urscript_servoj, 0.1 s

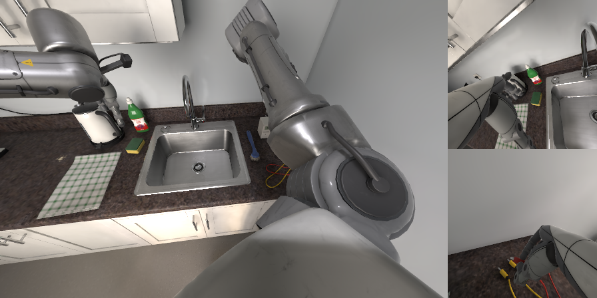R joints 105 44 139 118 17 2 -69, 250 -703 106, 9 -43 -90, -97 -25 2, 0, tips 18 39 122, 19 60 123, 7 49 67, -11 46 60. L joints 111 37 -90 105 74 -75 96, 655 -55 354, 0 0 -100, -100 0 0, 104, tips 9 10 133, 25 -112 135, 6 -113 135, -11 -113 131. Torso joints 834. Base. Camera 118 -53 623, 53 -44 -73, -64 -77 0
servoj([1.8382, 0.7641, 2.4325, 2.0680, 0.2969, 0.0410, -1.1957]) # right
rq_move(255) # right
set_thumb([0.018, 0.039, 0.122]) # right
set_index([0.019, 0.060, 0.123]) # right
set_middle([0.007, 0.049, 0.067]) # right
set_ring([-0.011, 0.046, 0.060]) # right
servoj([1.9402, 0.6490, -1.5718, 1.8411, 1.2888, -1.3099, 1.6780]) # left
rq_move(0) # left
set_thumb([0.009, 0.010, 0.133]) # left
set_index([0.025, -0.112, 0.135]) # left
set_middle([0.006, -0.113, 0.135]) # left
set_ring([-0.011, -0.113, 0.131]) # left
set_torso([0.834])
set_base([0.000, 0.000, 0.0000])

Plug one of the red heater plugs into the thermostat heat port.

servoj([1.8544, 0.7569, 2.4575, 2.0571, 0.2335, -0.0521, -1.2269]) # right
set_thumb([0.019, 0.047, 0.119]) # right
set_index([0.020, 0.054, 0.120]) # right
set_middle([0.007, 0.049, 0.068]) # right
set_base([0.000, 0.000, -0.0002])
